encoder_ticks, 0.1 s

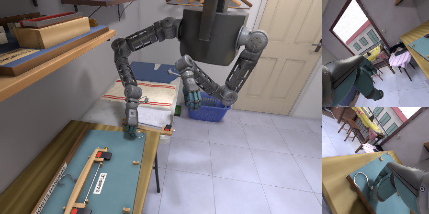R joints 57 51 -90 101 32 -35 28, 547 -182 841, 19 -14 -97, 74 68 5, 8, tips 15 31 124, 15 63 125, 7 44 68, -10 41 60. L joints 4 -7 -51 122 -65 -115 56, 387 63 1020, 21 22 -95, -69 -66 -30, 55, tips 15 -13 124, 21 -81 125, 4 -84 125, -12 -85 122. Torso joints 416. Base. Camera 1095 288 1500, -73 -39 -56, -50 87 4
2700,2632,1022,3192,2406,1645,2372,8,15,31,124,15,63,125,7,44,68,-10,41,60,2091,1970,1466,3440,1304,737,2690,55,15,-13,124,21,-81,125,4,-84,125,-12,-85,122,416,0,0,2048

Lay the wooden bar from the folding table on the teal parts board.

2700,2632,1022,3192,2407,1645,2372,10,16,28,124,15,66,125,7,43,71,-10,40,64,2091,1970,1466,3440,1304,737,2690,39,15,-19,124,21,-73,125,4,-76,125,-12,-74,122,416,0,0,2048
